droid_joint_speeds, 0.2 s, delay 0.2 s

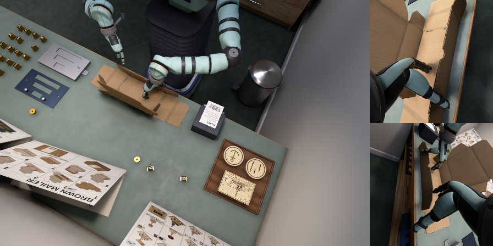R joints 54 31 -24 115 96 -123 52, 481 -78 90, -8 -9 -99, 63 77 -12, 61, tips 13 -11 103, 13 89 104, 5 36 62. L joints 78 52 -64 96 99 -88 52, 539 140 31, -29 21 -94, -78 52 35, 81, tips 13 11 103, 18 -86 105, 4 -86 106. Torso joints 175. Base. Camera 977 441 1022, -34 -9 -93, -46 88 8

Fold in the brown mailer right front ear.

[-0.39, -0.10, 0.32, -0.15, 0.13, 0.21, -1.18, 0.25, 0.000, 0.000, 0.000, 0.000, 0.000, 0.000, 0.000, 0.000, 0.000, 0.00, 0.00, 0.00, -0.01, 0.00, 0.00, -0.01, 0.00, 0.000, 0.000, 0.000, 0.000, 0.000, 0.000, -0.001, -0.007, -0.006, 0.001, 0.000, 0.000, 0.00]
